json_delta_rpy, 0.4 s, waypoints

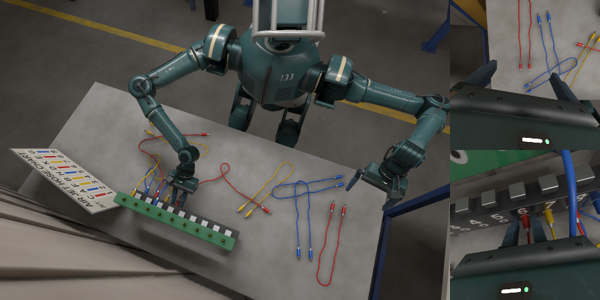R 589 -182 858, 71 -2 -70, -1 -100 1, 26. L 376 427 1038, 35 -5 -93, -19 -98 -1, 110. Base. Camera 744 116 1935, -36 -18 -91, -37 93 -3

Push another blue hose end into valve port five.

{"right": {"position": {"x": -2.7, "y": -1.6, "z": 1.8}, "rotation": {"roll": 0.0, "pitch": -0.1, "yaw": 0.0}, "grip": 0.26}, "left": {"position": {"x": -0.1, "y": 0.0, "z": -0.2}}, "base": {"forward": 0.2, "left": 0.0, "turn_left": 0.0}}
